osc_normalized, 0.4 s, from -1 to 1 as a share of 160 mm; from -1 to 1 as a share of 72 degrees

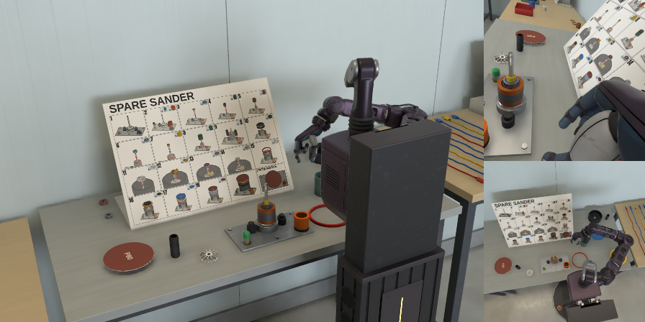R 378 -31 179, -39 20 -90, 48 88 -1, 19, tips 13 17 104, 13 60 106, 6 37 62, -8 34 56, -18 32 50. Base. Camera -1074 844 952, 83 -37 -42, -42 -91 -4

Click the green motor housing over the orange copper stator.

[0.186, -0.499, -0.203, -0.001, -0.009, -0.167, 0.53, 0.000, 0.000, 0.000, 0.000, 0.000, 0.000, 0.000, 0.000, 0.000, 0.000, 0.000, 0.000, 0.000, 0.000, 0.000, 0.000, 0.000, 0.000]
